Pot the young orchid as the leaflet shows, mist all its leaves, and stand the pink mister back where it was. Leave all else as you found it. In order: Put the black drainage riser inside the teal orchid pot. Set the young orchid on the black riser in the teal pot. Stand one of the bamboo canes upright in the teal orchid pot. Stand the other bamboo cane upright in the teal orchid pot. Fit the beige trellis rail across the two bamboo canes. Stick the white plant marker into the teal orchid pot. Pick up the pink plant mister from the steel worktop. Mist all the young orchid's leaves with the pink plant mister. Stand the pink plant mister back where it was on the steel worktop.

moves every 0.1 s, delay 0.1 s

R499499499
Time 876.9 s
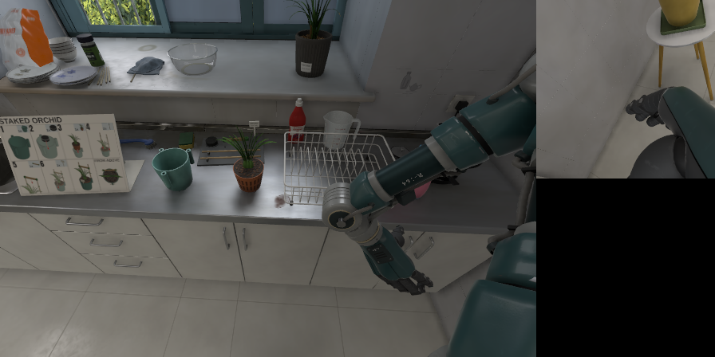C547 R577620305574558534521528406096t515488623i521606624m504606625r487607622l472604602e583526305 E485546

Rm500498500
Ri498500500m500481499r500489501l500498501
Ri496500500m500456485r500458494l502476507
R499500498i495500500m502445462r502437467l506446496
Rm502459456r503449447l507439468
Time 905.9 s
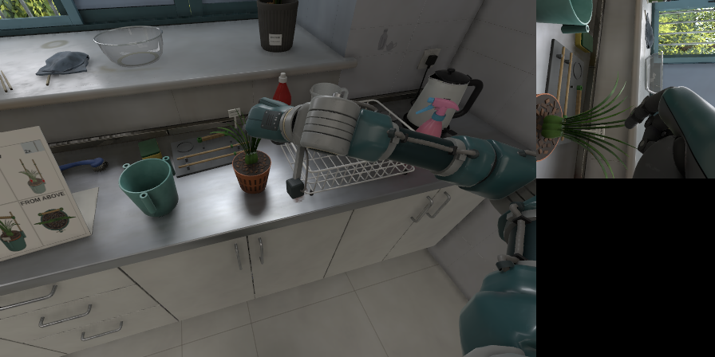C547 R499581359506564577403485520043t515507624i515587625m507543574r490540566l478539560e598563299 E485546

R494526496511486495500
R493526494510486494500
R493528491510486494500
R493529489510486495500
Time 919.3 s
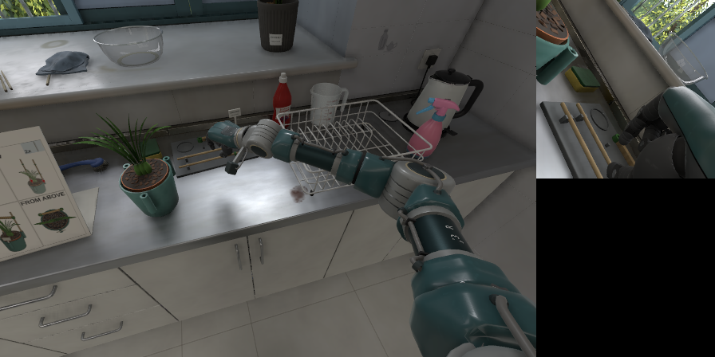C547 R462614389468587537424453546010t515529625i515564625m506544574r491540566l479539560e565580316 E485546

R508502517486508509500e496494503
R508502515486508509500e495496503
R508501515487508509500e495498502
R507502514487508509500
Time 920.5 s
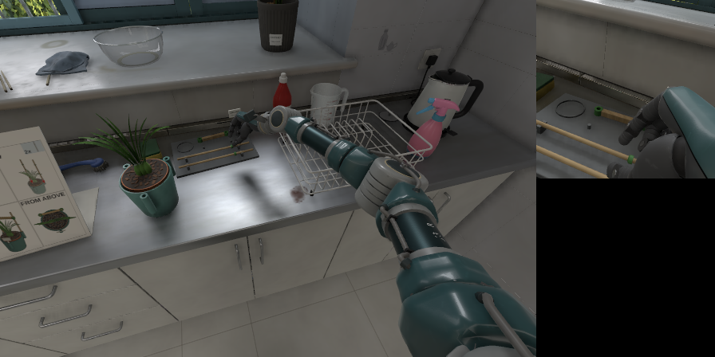C547 R471618408441581500461471588010t515529625i515564625m506544574r491540566l479539560e555582318 E485546

R501501503497502502500
hold
hold
hold
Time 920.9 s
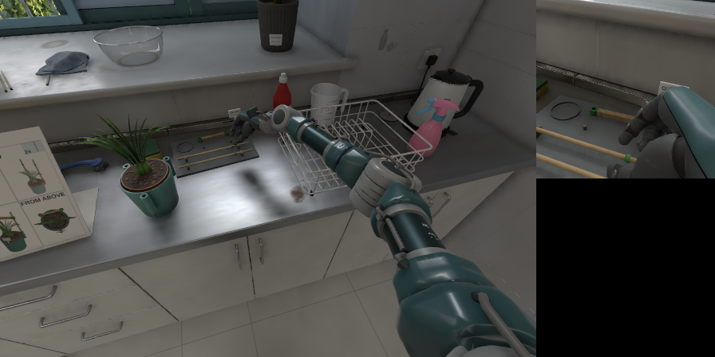C547 R471618409439579499464474590010t515529625i515564625m506544574r491540566l479539560e553583318 E485546

R498502498
R495507498
R492514498
R490519498
R489523497499501499500
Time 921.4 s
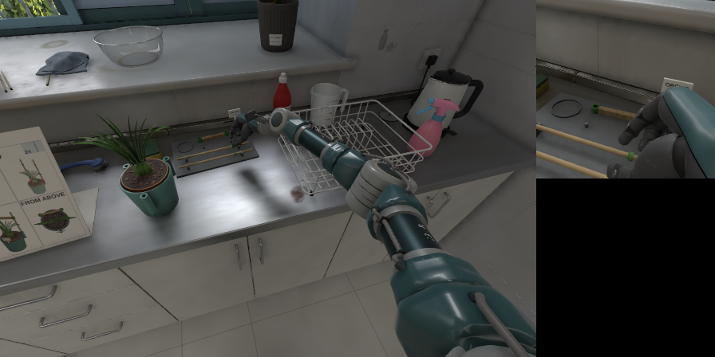C547 R469622409439579499464474590010t515529625i515564625m506544574r491540566l479539560e550584318 E485546

R489523497
R491520497
R493517497
R496512498
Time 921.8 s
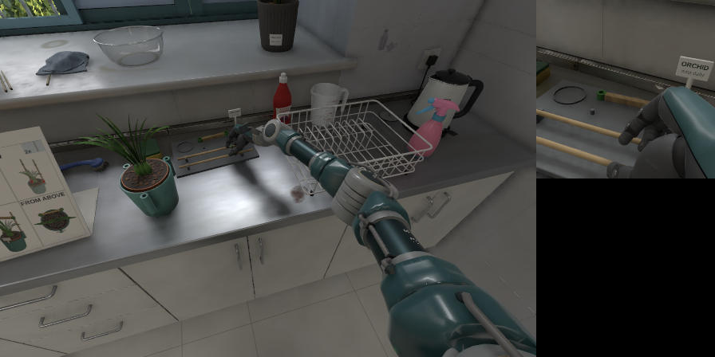C547 R466632409439580498465475590010t515529625i515564625m506544574r491540566l479539560e544589317 E485546

R498509498
R499506498
R499503498
hold
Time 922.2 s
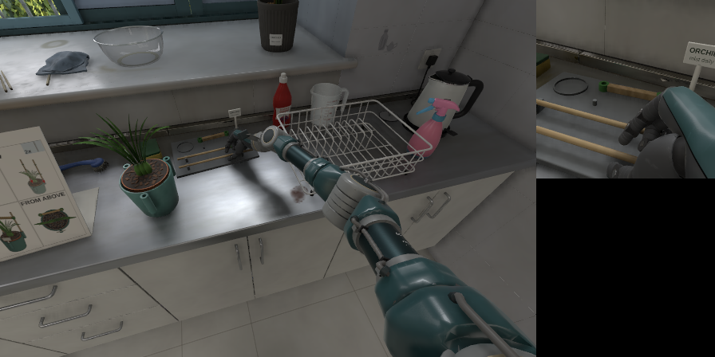C547 R465636409440580498465475590010t515529625i515564625m506544574r491540566l479539560e541591316 E485546

R499499498
hold
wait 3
R499498497
hold
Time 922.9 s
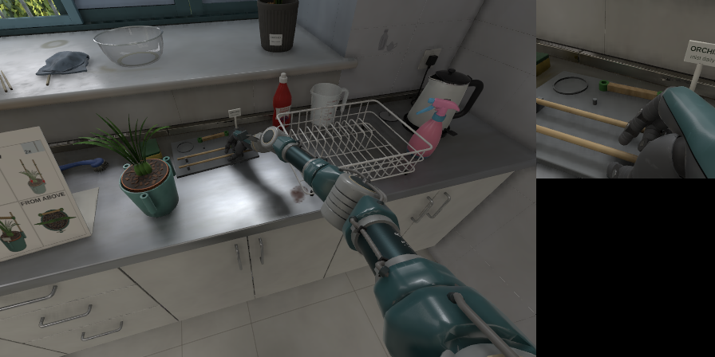C547 R464637409440580498465475590010t515529625i515564625m506544574r491540566l479539560e540591316 E485546

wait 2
Rt500507499i500496500
R500498498
Rt500506500i500495500
Rt500504500i500495500
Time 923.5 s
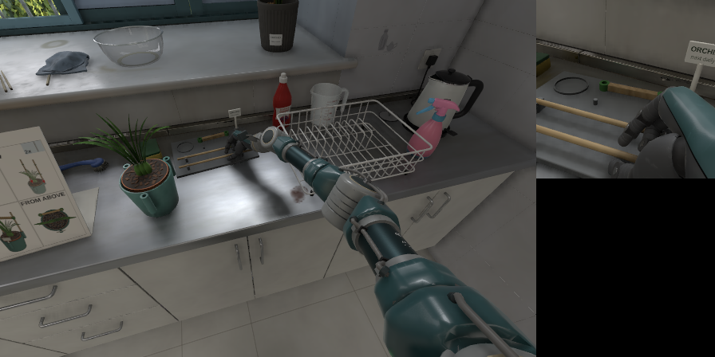C547 R464636409440580498465475590004t515533624i515562625m506543574r491540566l479539560e540591316 E485546

Rt500503500i500495500
Rt500504500i500495500
Rt500499500i501494500
Rt501503499i501496499
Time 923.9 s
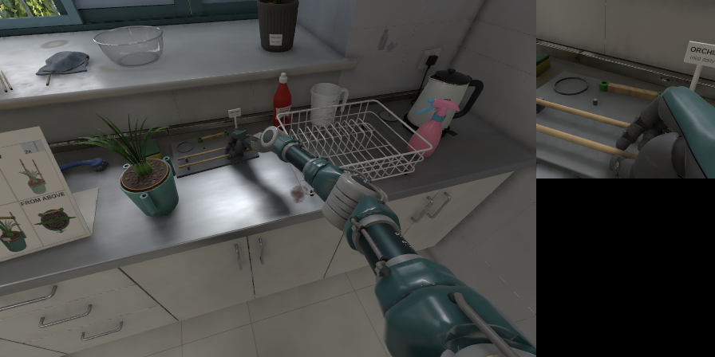C547 R464636409440580498465475590000t515537625i516557626m506543574r491540566l479539560e541591316 E485546

R499499497t501506497i501494497m500500497r500500497l500500498
Rt501508498i501496498l501500497
Rt500509498i501494498m500500497
Rm500500497r499500497l501501497
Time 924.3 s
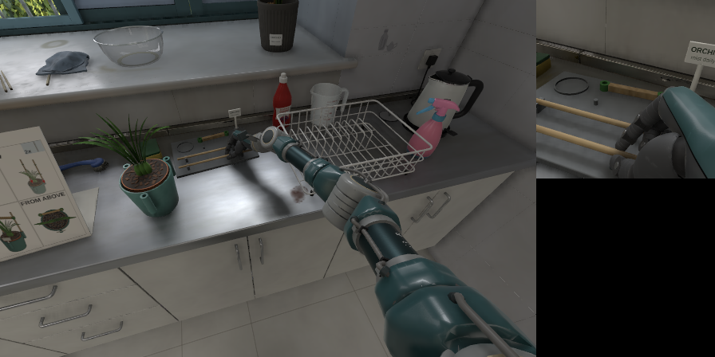C547 R464636409440580498465475590000t515537624i516556625m506544572r491540564l479539558e541591316 E485546

Rt500507498i501492498m500500497
Rm500500497r500500497
Rm500500497r500501498l500501498
hold
hold
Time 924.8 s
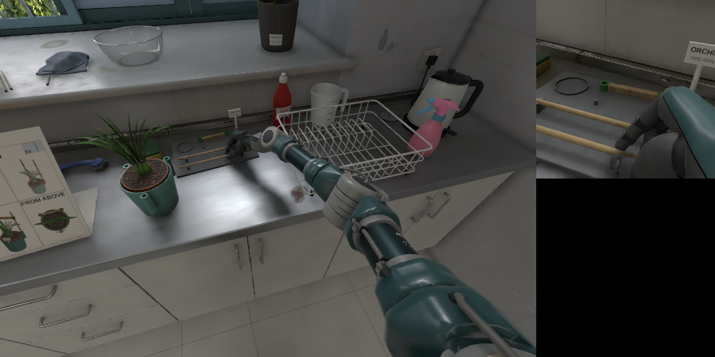C547 R464636409440580498465475590000t515537624i516556626m506544566r490541560l479541554e541591316 E485546

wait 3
R500498498
R500496498
R500492498
R499489498
R500484498e506491504
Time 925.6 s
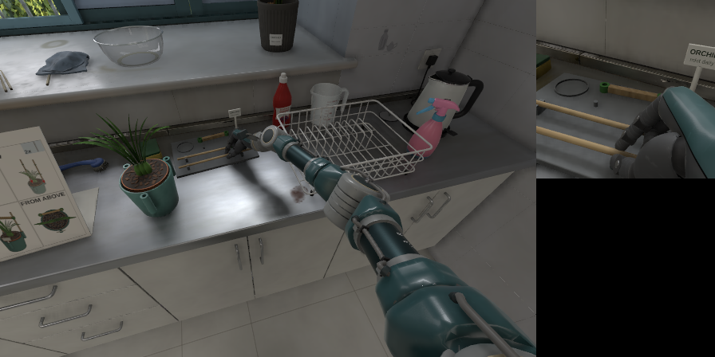C547 R464634409439580498465475590000t515537624i516556626m506544566r490541560l479541554e542590317 E485546

R500480497e510488504
R503475495500501499500
R506474492500501498500
R510474488500501496500
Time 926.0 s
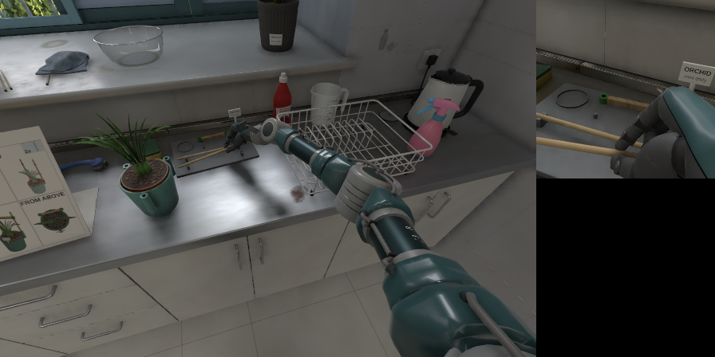C547 R465627408440580499465475590000t514537624i516556626m506544566r490541560l479541554e547585318 E485546

R514476483500502494500
R518475479500503493500t502507498r500501499
R521474475499504492500
R524471472499504490500
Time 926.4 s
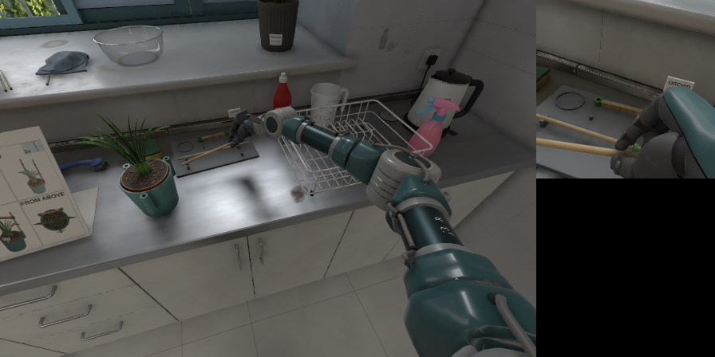C547 R471617402446584501466477591000t514537624i516556626m506544566r490541559l479541554e561576318 E485546

R527469470499504489500
R528467468499504489500e531474490
R529467467498504488500e528474489
R529465467498504488500e524475489
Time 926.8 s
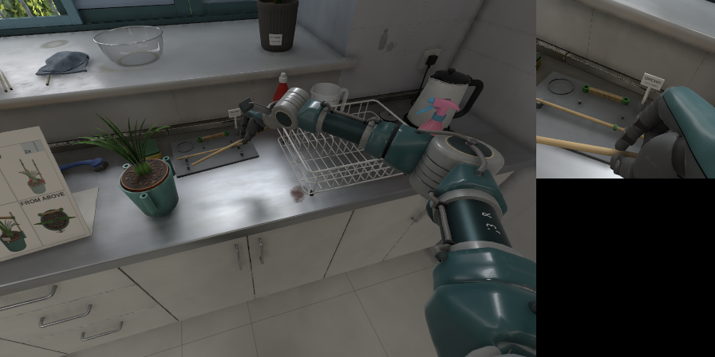C547 R483604390459591504469483594000t515537624i516556626m506544566r490542559l479541553e576565315 E485546

R529466467499505488500
R529466466499505488500
R529466466498504487500
R529465467498504487500
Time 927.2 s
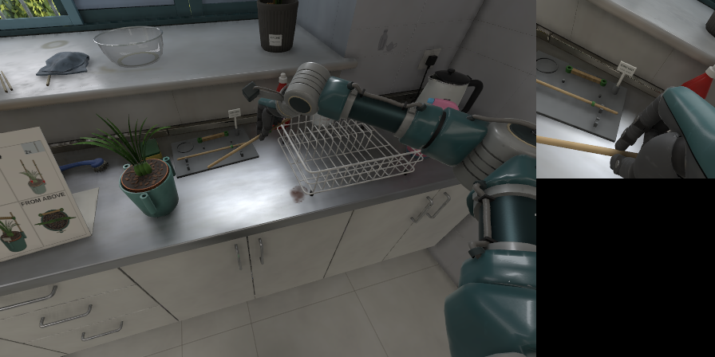C547 R496590377475597506474488596000t515537624i516556626m506544566r490542559l479541553e586556309 E485546

R528466468498504488500
R525470471498504489500e511480489
R521475476499503491500e508484491
R514481482499502493500
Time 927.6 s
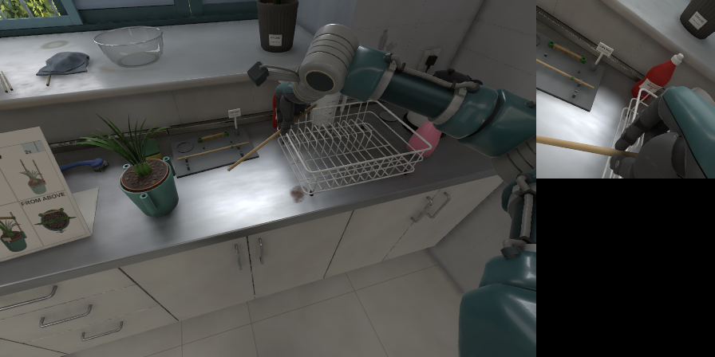C547 R509577364492600505479493598000t515537624i516556626m506544566r490542559l479541553e592547304 E485546

R509488488498501495500
R503494493
R500497497
hold
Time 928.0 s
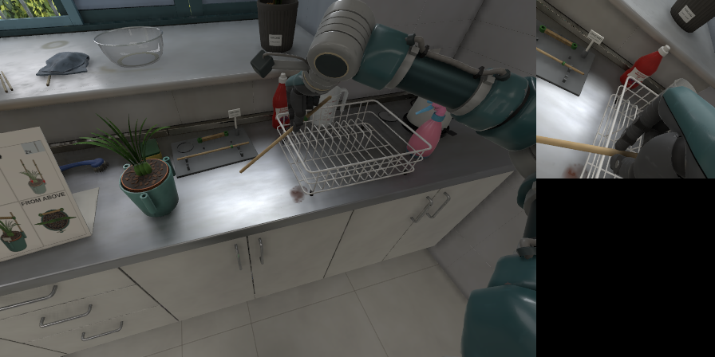C547 R514571359499600504481496598000t515537624i516556626m506544566r490542559l479541553e594544302 E485546

hold
Rt503507498
hold
R499500499
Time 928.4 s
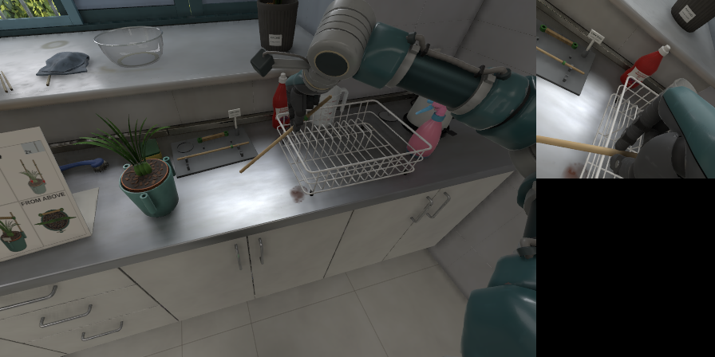C547 R514571359500600504481496598000t515537625i516556626m506544566r490542559l479541553e594544302 E485546

hold
hold
hold
B500502500
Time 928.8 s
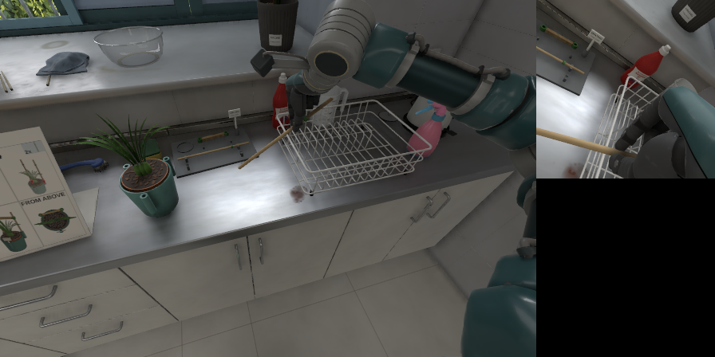C547 R514571359499600504481496598000t516537625i516555626m506544566r490542559l479541553e594544302 E485546

B500507500
B500514500
B500521500
B500529501
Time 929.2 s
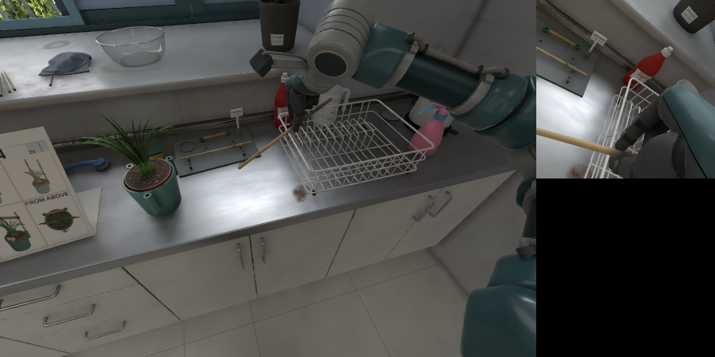C547 R514572359499600503481496598000t516537625i516555626m506544566r490542559l479541553e594544303 E485546

Rt500507498 B500536501
B499542501
B499548501
B499553501
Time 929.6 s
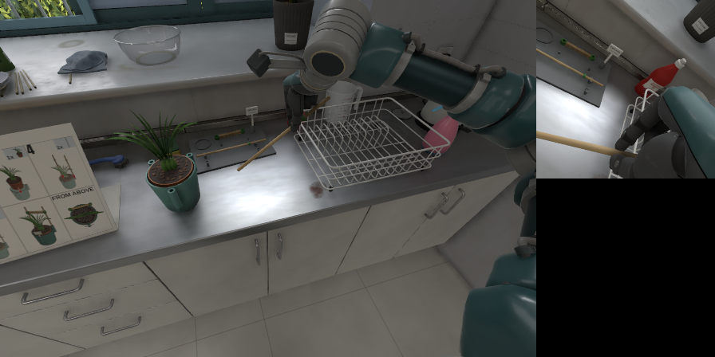C547 R513571359500600504481496598000t515537625i516555626m506544566r490542559l479541553e593544303 E485546

B500558500
B500561500
B500565501
B499568501
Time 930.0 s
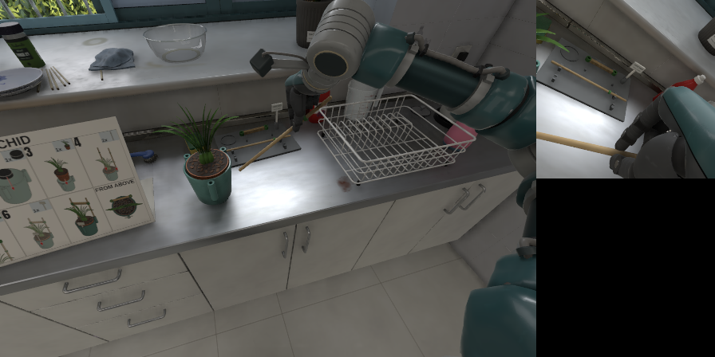C547 R514571359499600504481496598000t515537625i516555626m506544566r490542559l479541553e597544303 E485546

B499571501
B499572501
B499573501
B499575501
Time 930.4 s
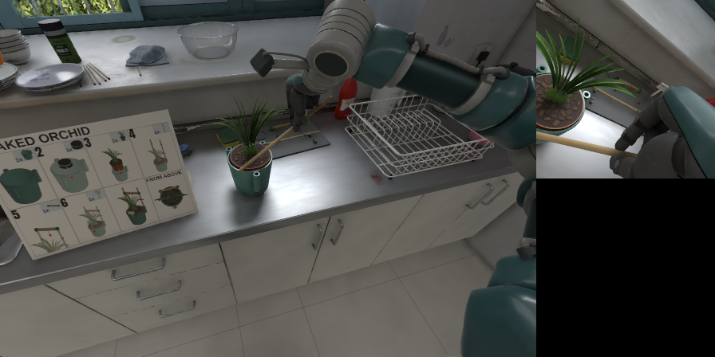C546 R514571359500600504481496598000t515537625i516555626m506544566r490542559l479541553e599545304 E485546

B500572501
R497499498 B500570501
B499568501
B499566501
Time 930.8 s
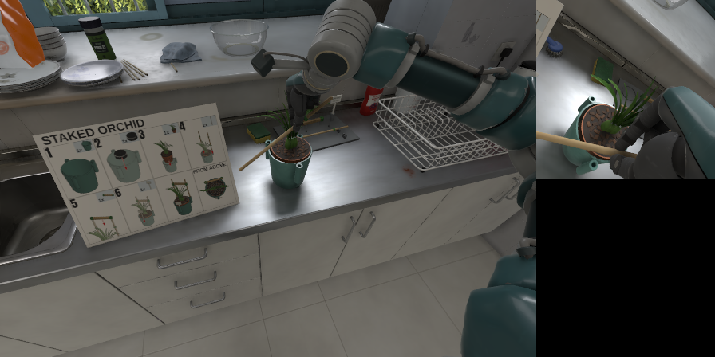C547 R514572359500600503481496598000t515537625i516555626m506544566r490542559l479541553e594545302 E485546

B499562501
B500557501
B500552501
B500547501
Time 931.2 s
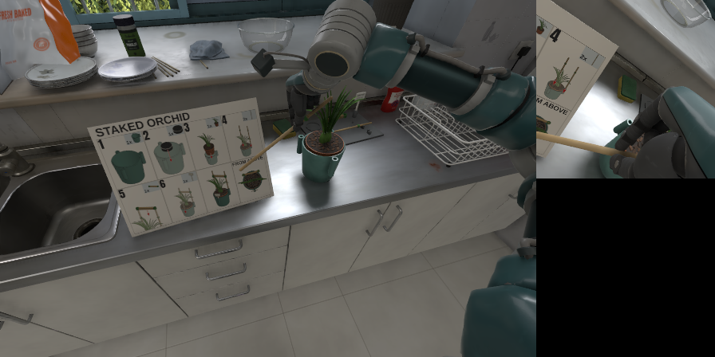C547 R514571359500600504481496598000t515537625i516555626m506544566r490542559l479541553e597545303 E485546

B499542500
B499535500
B500528500
B500521500
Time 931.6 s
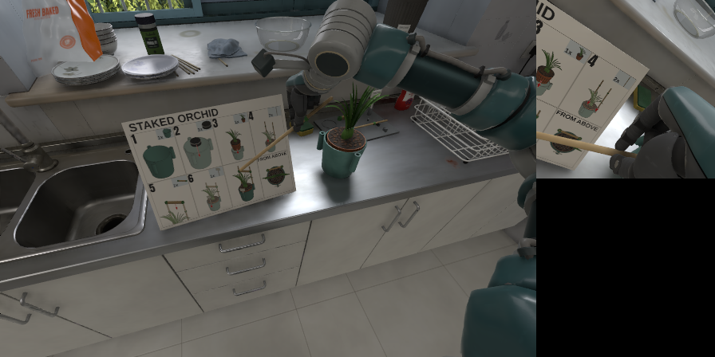C547 R515571359500600504481496598000t515537625i516555626m506544566r490542559l479541553e596545303 E485546

B500514500
B500507500
hold
hold
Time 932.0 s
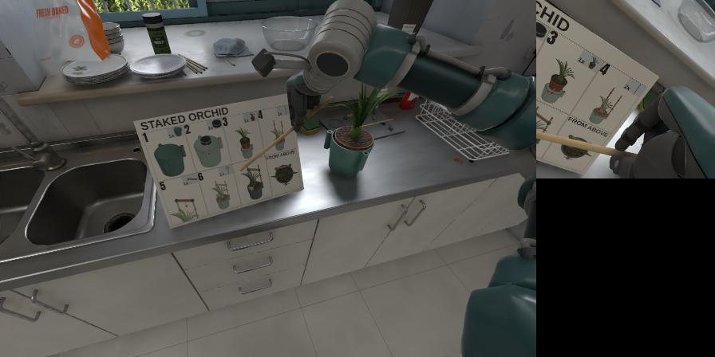C547 R515572359500600504481496598000t515537625i516555626m506544566r490542559l479541553e595545302 E485546

hold
hold
R501497502500500498500
R505494506499501496500
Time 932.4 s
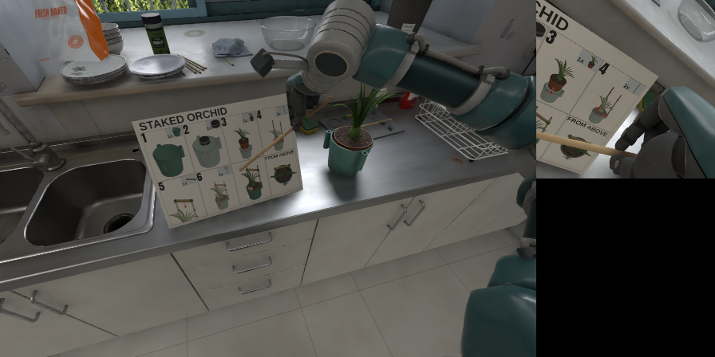C547 R514572359500600504481496598000t515537625i516555626m506544566r490542559l479541553e594544302 E485546

R509490514499502492500
R513486521499503489500
R517482529499504486500
R521480535498504484500
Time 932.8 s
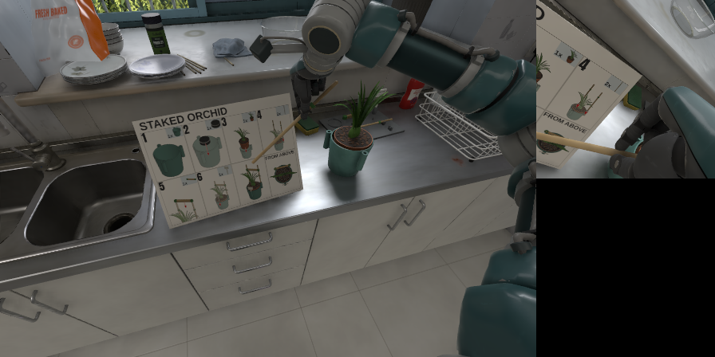C547 R521566369515599501485501599000t515537625i516555626m506544566r490542559l479541553e588540306 E485546

R521481540498505483500
R520482542499506483500
R520484542500506482500e467483514
R519486541500506482500
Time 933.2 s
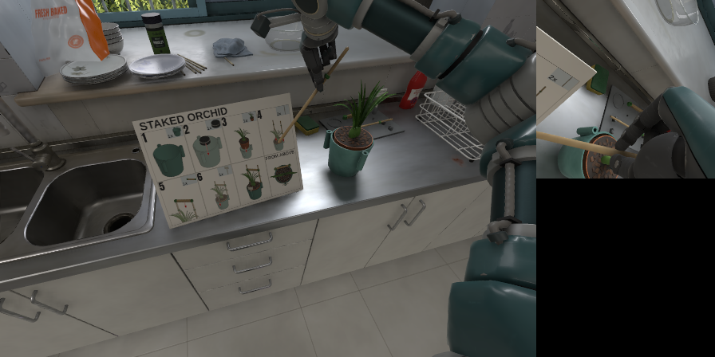C547 R531558386539592495494507600000t515537625i516555626m506544566r490542559l479541553e575534313 E485546

R518489540501507483500
R518493538501507483500
R518498536501507483500
R519503532502507483500
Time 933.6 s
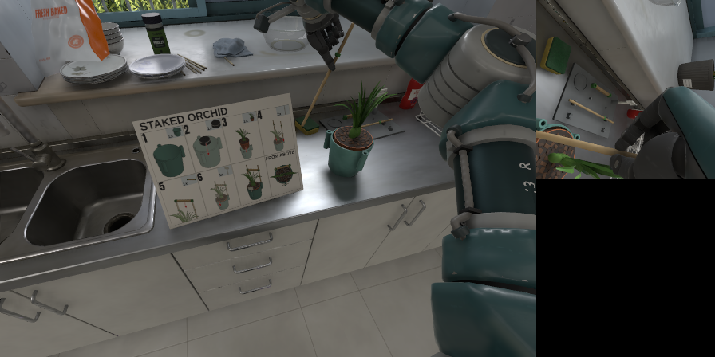C547 R540555403559580489507508599000t515537625i516555626m506544566r490542559l479541553e558531318 E485546

R519508528502507483500
R520511524502506483500
R518514518502505485500
R516514513503505488500
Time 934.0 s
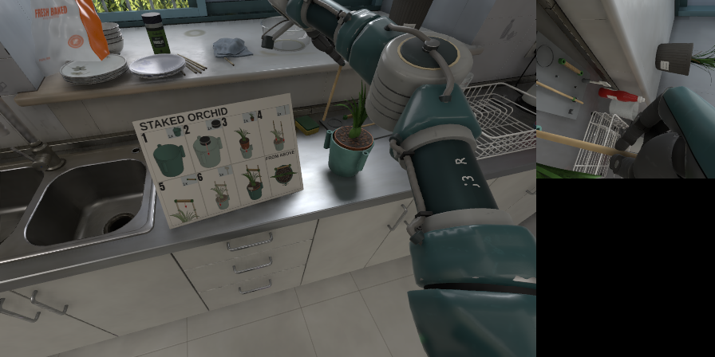C547 R549558413573566484517504598000t515537625i516555626m506544566r490542559l479541553e546534321 E485546

R512511508503503491500
R507507503501501494500
R504504499501501497500
R500501498501500498500
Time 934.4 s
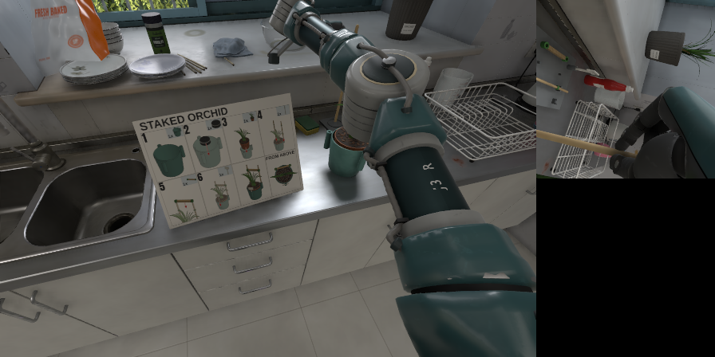C547 R554562416580558482522500598000t515537625i516555626m506544566r490542559l479541553e538539322 E485546

hold
hold
hold
hold
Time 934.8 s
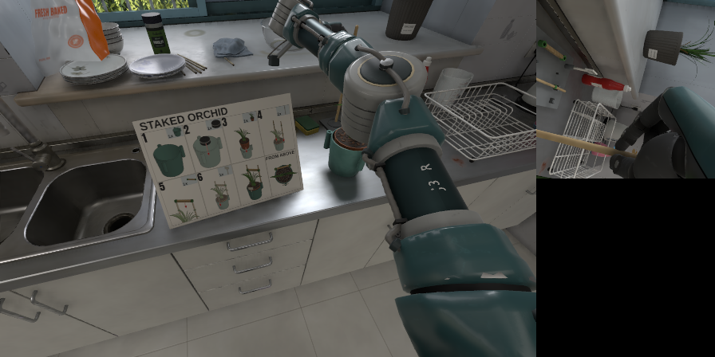C547 R554562416580557482522499598000t515537625i516555626m506544566r490542559l479541553e537539323 E485546

R500500496
R501500496
hold
hold
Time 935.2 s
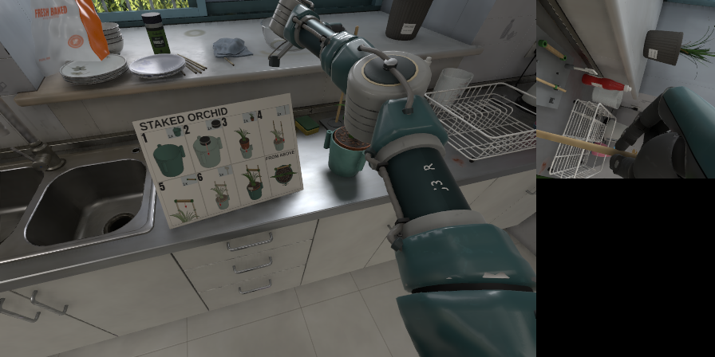C547 R554562416580557482522499598000t515537625i516555626m506544566r490542559l479541553e538539323 E485546

hold
R504500498
R512500498501500501500
R522502499
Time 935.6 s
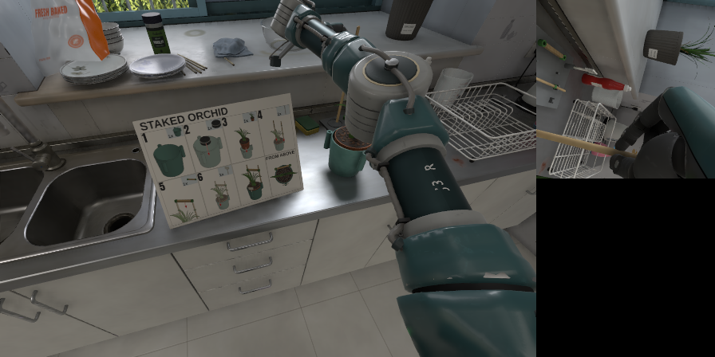C547 R555562416580557483522499598000t515537625i516555626m506544566r490542559l479541553e539539323 E485546

R530502501502500501500
R533503502502500501500
R531503501503500501500e517501499
R524502500e512500498
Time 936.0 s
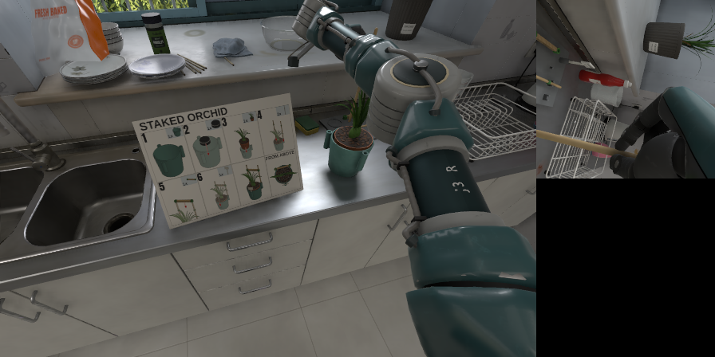C547 R568564418579559484522497598000t515537625i516555626m506544566r490542559l479541553e547540322 E485546

R515500499
R506500498
R501500498
hold
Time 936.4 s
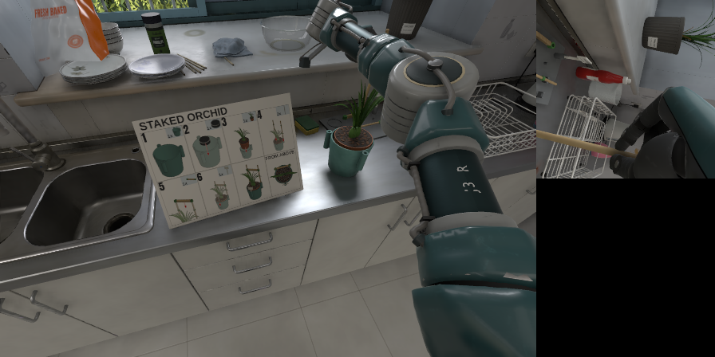C547 R574564418579559485522496597000t515537625i516555626m506544566r490542559l479541553e552539321 E485546

hold
R500501497
R501504497
R502507496
R502508496501500499500
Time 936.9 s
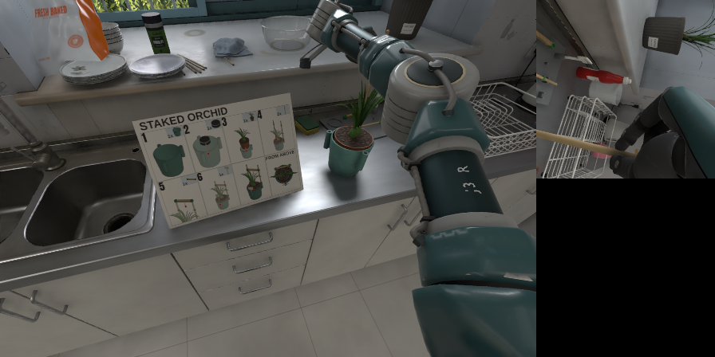C547 R574566418579559485522496598000t515537625i516555626m506544566r490542559l479541553e553540321 E485546

R502506496
R502504497
R501503498
R501503498
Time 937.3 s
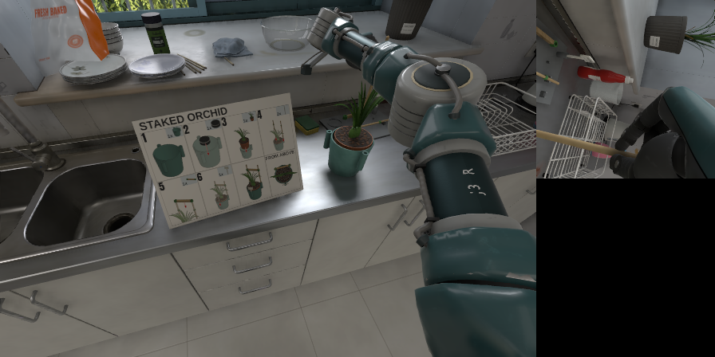C547 R576569418580559485522495597000t515537625i516555626m506544566r490542559l479541553e555541321 E485546

R501503498
R501504498
R500504498
R499504498
